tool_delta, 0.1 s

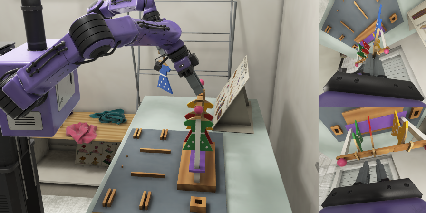R 125 403 1151, 50 86 -7, 13 0 99, 22. L 14 324 1348, 35 87 -33, 83 -12 55, 5. Base. Camera 740, -1 37 93, 100 1 0

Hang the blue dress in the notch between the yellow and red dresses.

R516451465500500500508 L427526492484494479495 B500500500
